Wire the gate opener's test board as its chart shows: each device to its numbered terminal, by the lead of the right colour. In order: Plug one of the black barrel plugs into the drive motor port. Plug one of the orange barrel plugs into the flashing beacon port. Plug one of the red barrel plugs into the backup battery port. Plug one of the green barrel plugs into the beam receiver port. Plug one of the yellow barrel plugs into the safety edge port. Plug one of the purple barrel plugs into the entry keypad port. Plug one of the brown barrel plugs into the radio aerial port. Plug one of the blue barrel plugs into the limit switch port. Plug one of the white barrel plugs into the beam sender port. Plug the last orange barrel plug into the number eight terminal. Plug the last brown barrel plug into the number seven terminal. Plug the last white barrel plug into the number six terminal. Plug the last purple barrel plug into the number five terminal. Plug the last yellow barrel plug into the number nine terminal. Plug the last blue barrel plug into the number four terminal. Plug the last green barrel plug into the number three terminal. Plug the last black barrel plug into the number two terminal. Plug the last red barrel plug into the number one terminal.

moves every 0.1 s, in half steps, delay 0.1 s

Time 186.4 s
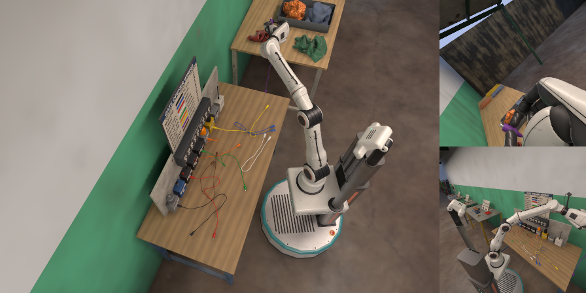C560 R559799627466528590594502535000t526550655i526579656m509564589r485561579l468560572e597819470

hold
hold
hold
hold
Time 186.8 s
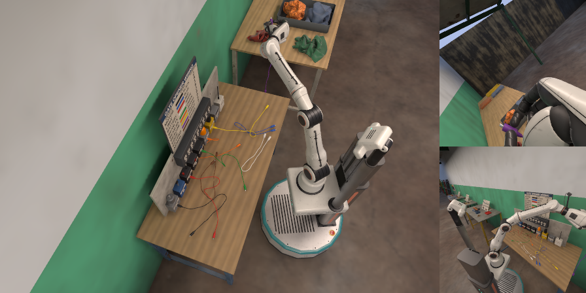C560 R559799627466528590594502535000t526550655i526579656m509564589r485561579l468560572e597819470

R495500485498498500500
R486504469496496497500
R471510443495492497500t500505498
R457518422493488496500t500506498i501494497
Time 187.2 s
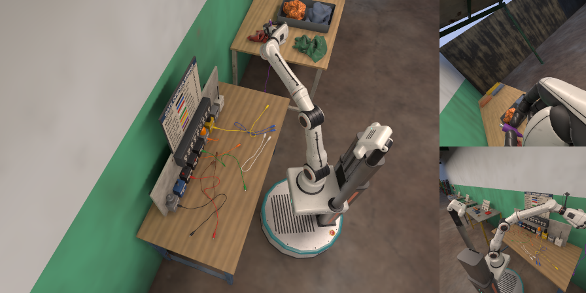C560 R557800622464530588593501537000t526550655i526579656m509564589r485561579l468560572e598818467

R446522403491484492500t500507497i501493496
R440526392494480491500t501508496i502492495
R437524387498476489500t501509496i502491495
R433520389500474488500t501511495i502490494
